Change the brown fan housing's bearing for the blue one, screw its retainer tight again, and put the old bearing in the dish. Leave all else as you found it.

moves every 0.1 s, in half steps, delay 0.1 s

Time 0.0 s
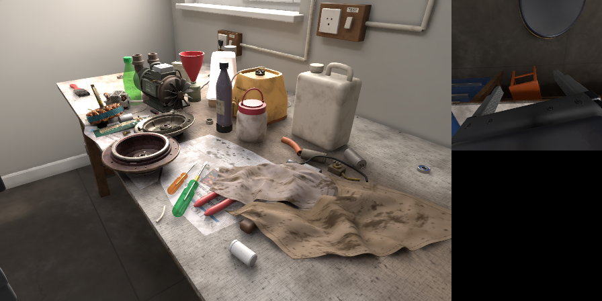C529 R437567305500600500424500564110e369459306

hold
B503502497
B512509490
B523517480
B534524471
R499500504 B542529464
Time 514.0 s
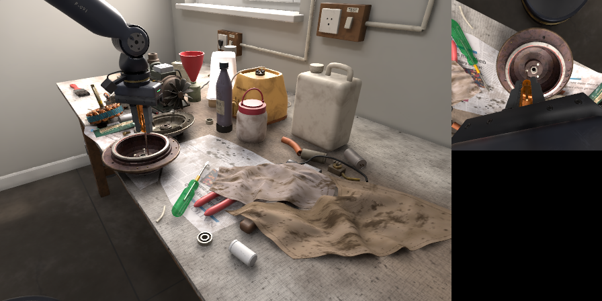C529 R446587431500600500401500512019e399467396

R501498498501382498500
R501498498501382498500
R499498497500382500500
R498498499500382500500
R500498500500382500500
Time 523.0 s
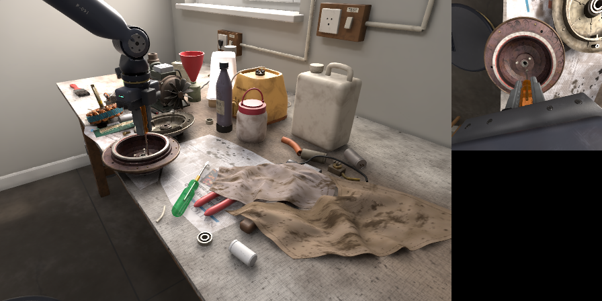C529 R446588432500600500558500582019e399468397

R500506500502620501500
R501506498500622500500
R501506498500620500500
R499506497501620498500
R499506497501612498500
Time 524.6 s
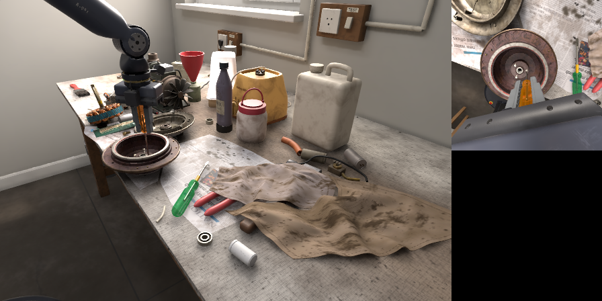C529 R447587432500600500599500489019e399468397

R496498498502382501500
R497498496500382500500
R497498496501382498500
R499498497500382500500
R499498497500382500500
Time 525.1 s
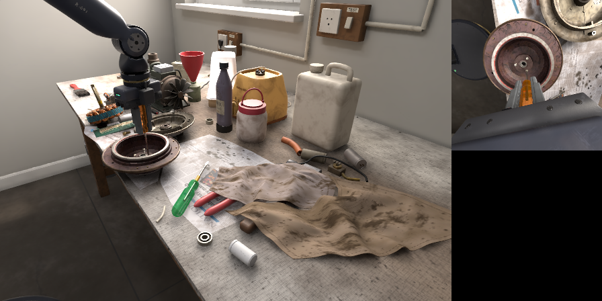C529 R446587432500600500543500590019e399468397

R499498497500384500500
R499498497500384500500
R499498497500380500500
R499498497500382500500
R500498496500380500500
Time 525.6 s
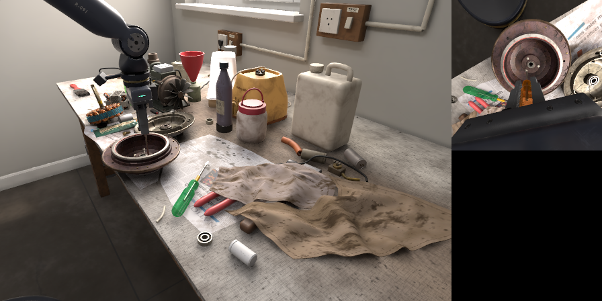C529 R446587432500600500438500579019e399468396

R500498496500380500500
R501498498501382498500
R501498498501382498500
R501498498500382500500
R501498498500382500500
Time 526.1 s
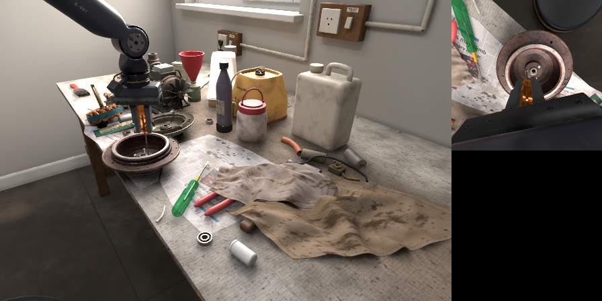C529 R446587431500600500403500478019e399468396

R501500498500384500500
R498500499500382500500
R498498499500382500500
R500498500501382498500
R500498500501382498500
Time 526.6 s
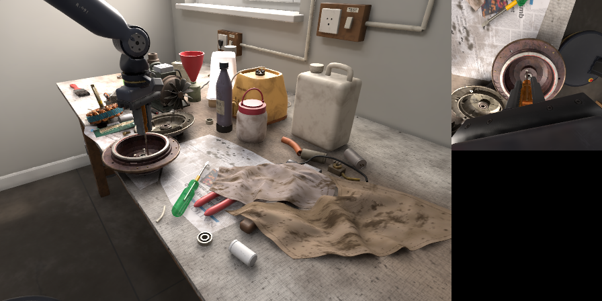C529 R447587432500600500478500403019e399468396

R498500499500392500500
R498504499500432500500
R499508497500484500500
R499506497500546500500
R499506497500594500500
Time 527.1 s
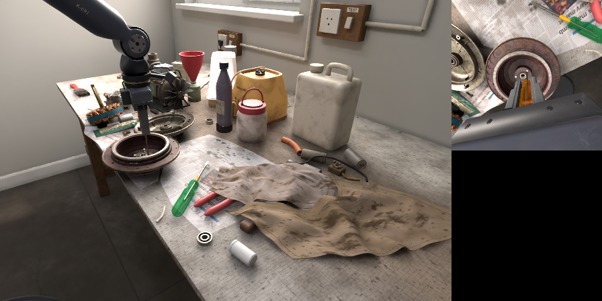C529 R447588432500600500533500406019e400468397

R497506496500616500500
R497506496500622500500
R497506496502620501500
R497506496502620501500
R496506498502620501500
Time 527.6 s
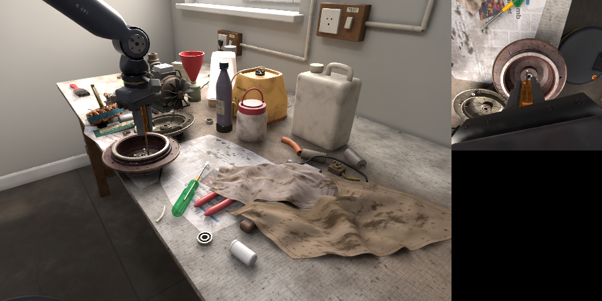C529 R447588431501600500434501425019e399468396

R496506498499622502500
R496506498501620503500
R496506498502620501500
R496506500502622501500
R497506501500620500500
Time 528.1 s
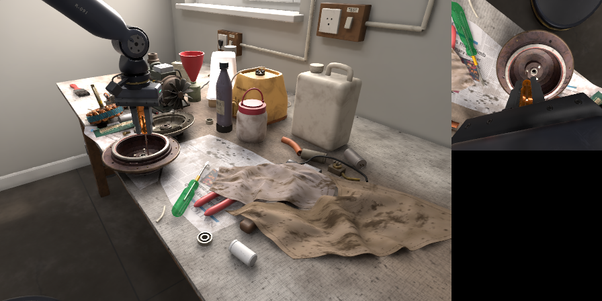C529 R446588431500600500401500517019e399468396

R497506501502620501500
R497506501502622501500
R499506502502622501500
R499506502502622501500
R500506500503622499500
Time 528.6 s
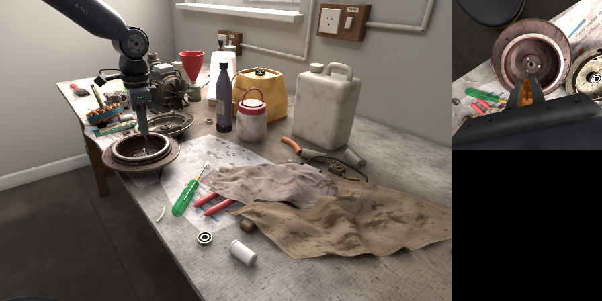C529 R446588432500600499483501599019e399468397

R500506500503620499500
R500506500501620498500
R500506500500620500500
R500506500501620498500
R501506498501622498500
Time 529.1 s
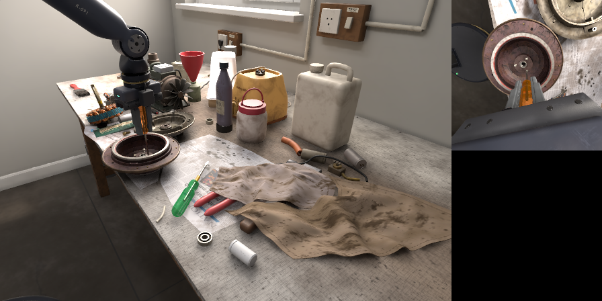C529 R446588432500600500581500558019e399468397

R501506498500620500500
R501506498502620501500
R501506498501620498500
R501506498500612500500
R499506497500572500500
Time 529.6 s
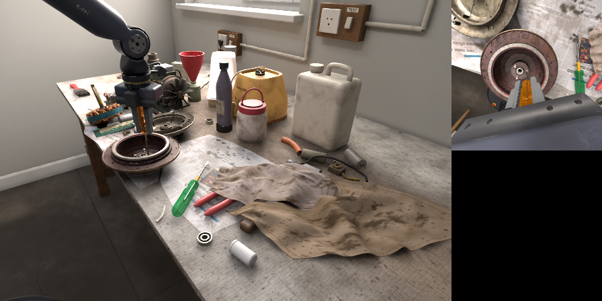C529 R447588432500600500593500463019e399468397

R499506497501528498500
hold
R499506497500502500500
R499504497
R499500497
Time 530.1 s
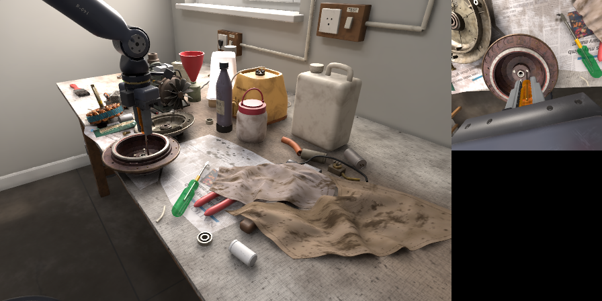C529 R447588432500600500576500436019e399468397

R499494497500492500500
R498494499500452500500
R498496499500408500500
R498498499500386500500
R498498499500382500500
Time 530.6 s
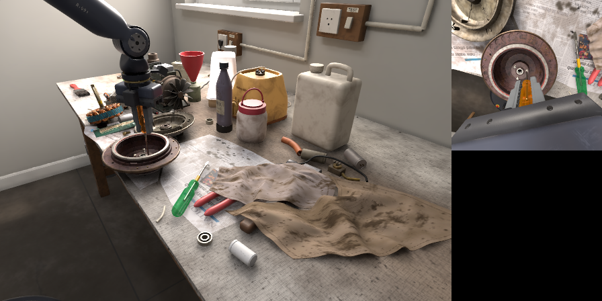C529 R447587432500600500597500477019e399468397

R498498499500380500500
R496498498500382500500
R496498498500382500500
R497498496500382500500
R497498496500382500500
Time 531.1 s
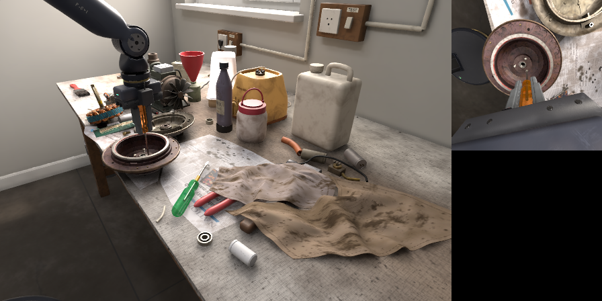C529 R446587432500600500554500584019e399468397

R499498497500382500500
R499498497500384500500
R499498497500382500500
R499498497500382500500
R499498497500382500500
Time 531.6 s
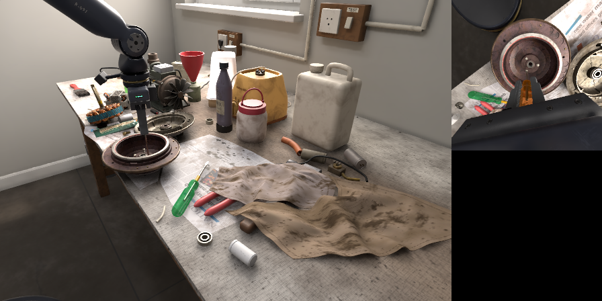C529 R446587432500600500447500585019e399468397

R500498496500384500500
R500498496500382500500
R501498498500382500500
R501498498500380500500
R501498498500382500500
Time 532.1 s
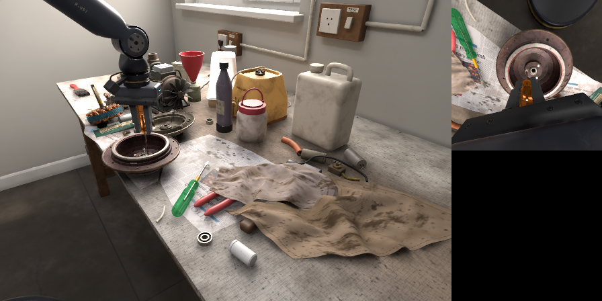C529 R446587432500600500400500500019e399468396

R501498498500382500500
R501498498500382500500
R501500498500382500500
R498500499501382498500
R498498499501382498500
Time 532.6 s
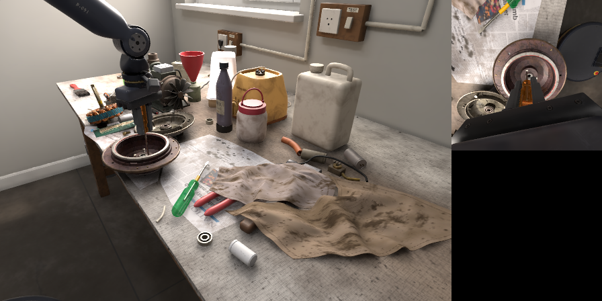C529 R447587432500600500466500406019e399468396

R500498500500380500500
R500498500500390500500
R498504499500432500500
R499508497500484500500
R499506497500546500500
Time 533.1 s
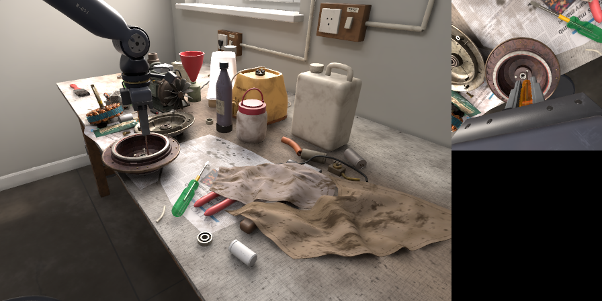C529 R447588432500600500538500407019e400468397

R499506497500594500500
R497506496500616500500
R497506496500620500500
R497506496502620501500
R497506496502618501500
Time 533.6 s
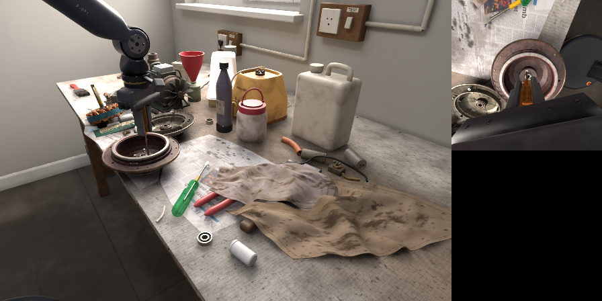C529 R447588432500600500452500413019e400468397

R496506498500622500500
R496506498500622500500
R496506498502620501500
R496506498502622501500
R498506499502622501500
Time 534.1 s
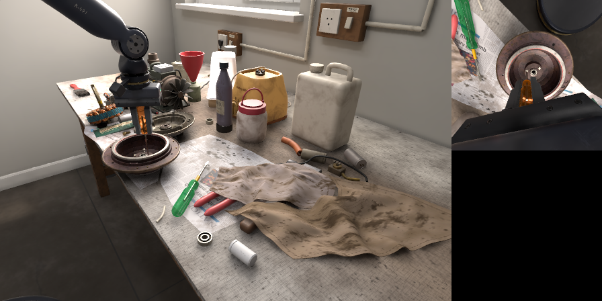C529 R446588431501600500401501517019e399468397

R497506501502620501500
R498506499502620501500
R498506499502622501500
R500506500502622501500
R499506502500622500500
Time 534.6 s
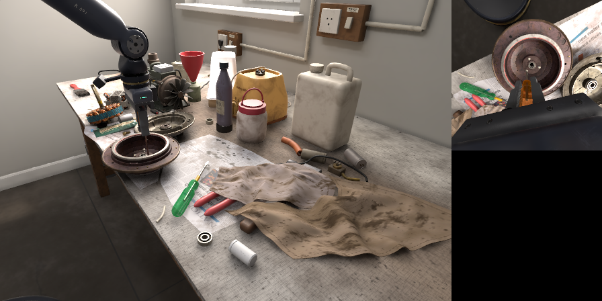C529 R446588432500600500462500592019e399468397

R499506502500620500500
R500506500502620501500
R500506500503620499500
R500506500501620498500
R500506500500620500500
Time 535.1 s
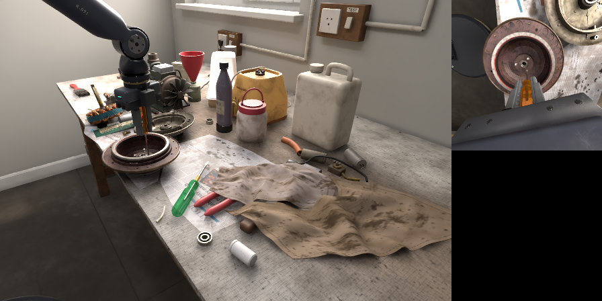C529 R446588432500600500574500567019e399468397

R501506498502622501500
R501506498503622499500
R501506498501620498500
R501506498500620500500
R499506497500612500500
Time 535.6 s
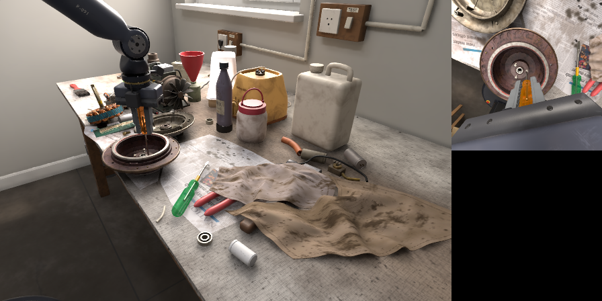C529 R447588432500600500592500462019e400469397

R499506497500570500500
R499506497500526500500
hold
hold
R498500499
R499494497500494500500
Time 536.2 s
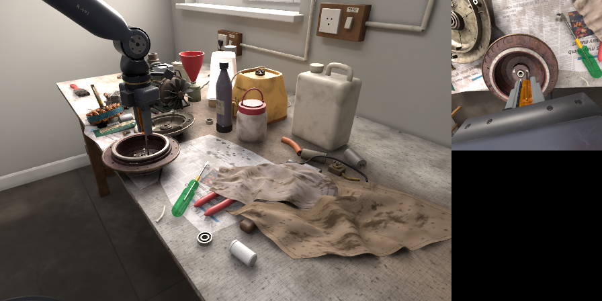C529 R447588432500600500577500436019e400469397

R498494499500452500500
R498496499500406500500
R498498499501386498500
R496498498501382498500
R496498498500382500500
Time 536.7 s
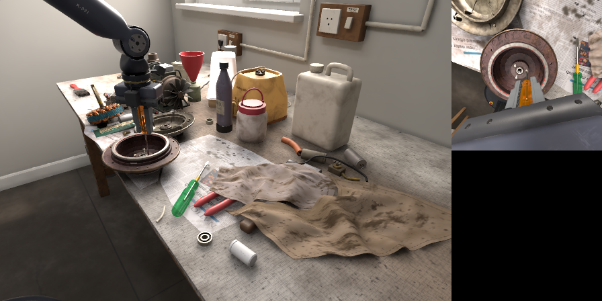C529 R447588432500600500600500500019e399468397

R498498499500382500500
R498498499500382500500
R497498496500384500500
R497498496500382500500
R499498497500382500500
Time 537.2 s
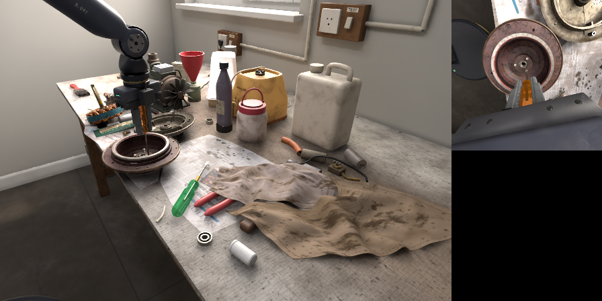C529 R446588432500600500544500590019e399468397

R499498497500382500500
R499498497500382500500
R500498496500382500500
R500498496500382500500
R499498497500382500500
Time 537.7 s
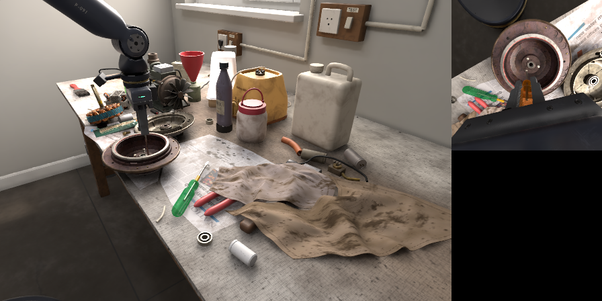C529 R446588432500600500438500578019e399468396

R499498497501382498500
R501498498501380498500
R501498498500382500500
R501498498498382499500
R501498498501382498500
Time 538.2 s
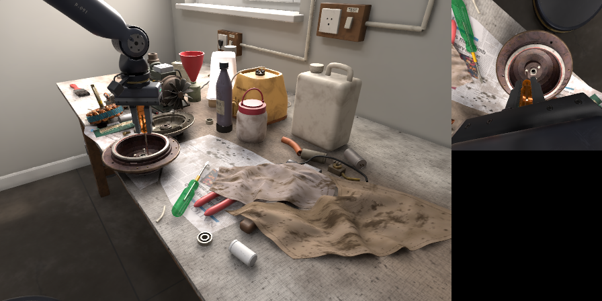C529 R446587432500600500402500478019e399468396

R499498497500382500500
R499498497500384500500
R500498500500380500500
R500498500500382500500
R500500500501384498500
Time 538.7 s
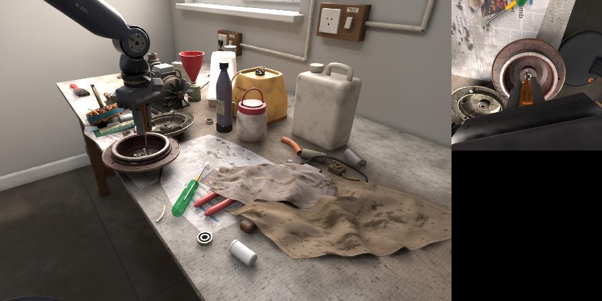C529 R447587432500600500467500406019e399468396

R498500499501390498500
R498504499500432500500
R498508499500482500500
R499506497500546500500
R499506497502594501500
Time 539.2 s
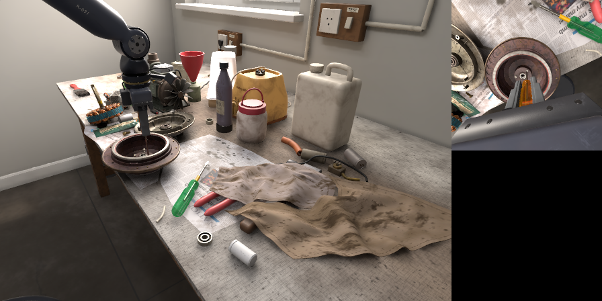C529 R447588432500600500534500406019e400468397

R499506497502616501500
R497506496500620500500
R497506496500620500500
R496506498500620500500
R496506498502620501500
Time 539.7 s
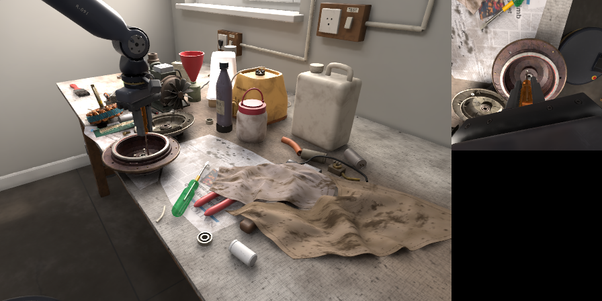C529 R447588431501600500442500418019e399468397

R496506498502622501500
R498506499502622501500
R498506499501622503500
R497506501502620501500
R496506500500620500500
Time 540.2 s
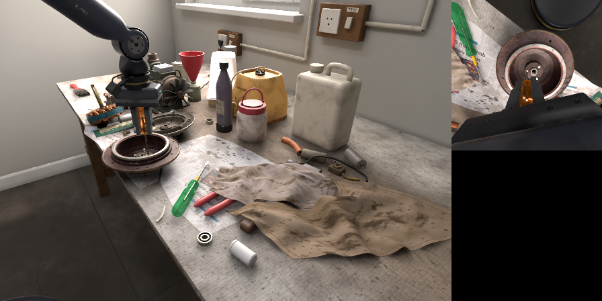C529 R446588431500600500404500528019e399468397

R497506501502620501500
R497504501502620501500
R497504501502620501500
R497504501502622501500
R500504500502622501500
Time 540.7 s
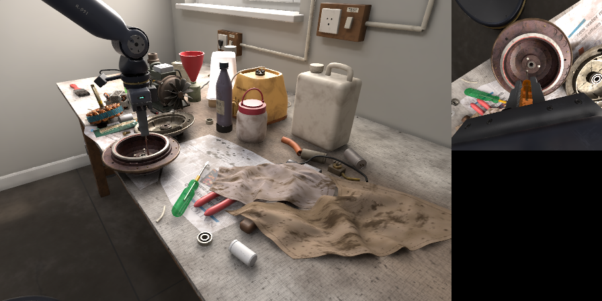C529 R446588432500600499472501596019e399468397

R500504500502620501500
R500504500501622498500
R500504500501622498500
R500504500503620499500
R501504498502620501500
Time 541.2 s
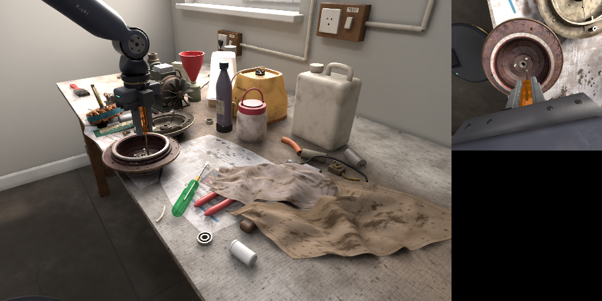C529 R446588432500600500581500558019e399468397

R501504498500620500500
R501504498500622500500
R499504497501622498500
R499504497501612498500
R499504497500570500500
